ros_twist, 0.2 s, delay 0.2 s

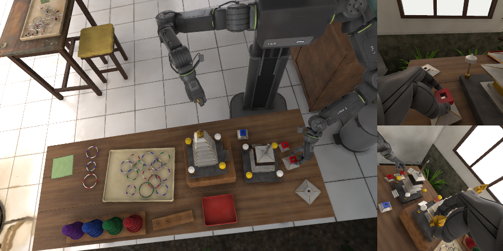R 372 -373 1173, 0 0 -100, 89 45 0, 18, tips 13 24 104, 20 54 105, 6 55 105, -9 36 47, -18 35 43. L 539 49 856, 19 -62 -77, -96 -29 0, 15, tips 12 -20 104, 12 -58 105, 6 -38 53, -8 -35 47, -18 -35 43. Base. Camera 896 -281 2073, -41 -14 -90, -3 99 -14

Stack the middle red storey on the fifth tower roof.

right_twist: {linear: {x: 0.000, y: 0.000, z: 0.000}, angular: {x: 0.00, y: 0.00, z: 0.00}}
right_gripper: {position: 0.003}
right_thumb: {thumb_x: 0.000, thumb_y: 0.000, thumb_z: 0.000}
right_index: {index_x: 0.000, index_y: 0.000, index_z: 0.000}
right_middle: {middle_x: 0.000, middle_y: 0.000, middle_z: 0.000}
right_ring: {ring_x: 0.000, ring_y: 0.000, ring_z: 0.000}
right_little: {little_x: 0.000, little_y: 0.000, little_z: 0.000}
left_twist: {linear: {x: 0.003, y: 0.000, z: -0.030}, angular: {x: 0.00, y: 0.00, z: 0.04}}
left_gripper: {position: 0.000}
left_thumb: {thumb_x: 0.000, thumb_y: 0.000, thumb_z: 0.000}
left_index: {index_x: 0.000, index_y: 0.000, index_z: 0.000}
left_middle: {middle_x: 0.000, middle_y: 0.000, middle_z: 0.000}
left_ring: {ring_x: 0.000, ring_y: 0.000, ring_z: 0.000}
left_little: {little_x: 0.000, little_y: 0.000, little_z: 0.000}
cmd_vel: {linear: {x: 0.000, y: 0.000}, angular: {z: 0.00}}
